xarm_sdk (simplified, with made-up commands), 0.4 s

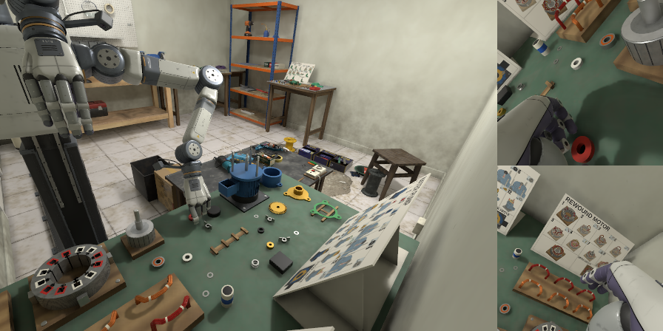R 440 115 387, 0 0 -100, 100 0 0, 96, tips 15 -12 123, 21 106 124, 4 106 125, -13 107 122, -28 104 102. L 393 344 2, 0 0 -100, -98 22 0, 25, tips 17 -19 106, 16 -75 107, 6 -43 74, -10 -40 66, -21 -39 60. Base. Camera 963 115 537, -69 54 -48, 59 80 6
right.set_servo_cartesian([440.1, 115.3, 387.4, 179.8, -0.2, 90.1])
right.set_gripper_position(850)
right.move_thumb(15.0, -12.1, 123.1)
right.move_index(21.1, 105.7, 124.2)
right.move_middle(4.0, 106.3, 125.3)
right.move_ring(-12.5, 106.7, 121.6)
right.move_little(-28.1, 104.4, 102.2)
left.set_servo_cartesian([392.7, 343.8, 2.4, 179.9, -0.1, -102.6])
left.set_gripper_position(218)
left.move_thumb(16.8, -19.2, 106.4)
left.move_index(16.3, -74.6, 107.3)
left.move_middle(6.1, -43.1, 74.0)
left.move_ring(-9.9, -40.0, 66.1)
left.move_little(-21.5, -39.4, 59.7)
base.move(0.0, 0.0, 0.0)

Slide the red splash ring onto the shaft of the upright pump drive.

right.set_servo_cartesian([439.9, 115.3, 387.5, 179.8, -0.3, 90.1])
right.move_ring(-12.6, 106.7, 121.6)
left.set_servo_cartesian([392.1, 343.0, -1.2, 179.9, 0.0, -102.7])
left.set_gripper_position(216)
left.move_index(16.1, -74.4, 107.3)
left.move_middle(5.9, -43.2, 74.6)
left.move_ring(-10.0, -40.1, 65.8)
left.move_little(-21.1, -39.3, 59.5)
base.move(0.1, 0.0, 0.0)
